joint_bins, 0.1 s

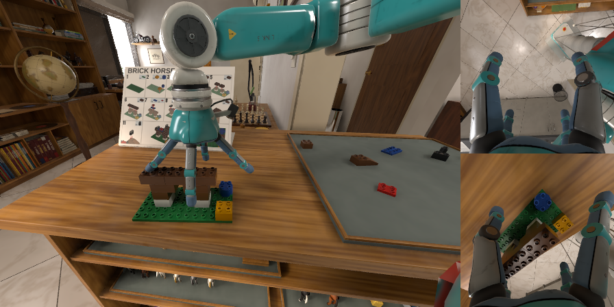R joints 73 48 -76 111 -98 83 114, 401 -158 911, -2 1 -100, -80 60 2, 126, tips 0 -72 124, 96 0 109, 0 71 124, -96 0 109. L joints 128 88 -79 107 -47 115 -35, 305 326 1307, -1 0 -100, 0 -100 0, 126, tips 0 73 123, 73 0 123, 0 -73 123, -73 0 123. Torso joints 470. Base. Head -35 28. Camera 151 -53 1092, 72 -51 -46, -58 -82 0

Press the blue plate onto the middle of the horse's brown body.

129 129 129 128 129 129 128 228 128 133 128 128 128 128 128 123 128 129 128 129 128 128 128 128 128 128 128 255 128 128 128 128 128 128 128 128 128 128 128 128 128 128 128 128 128 128
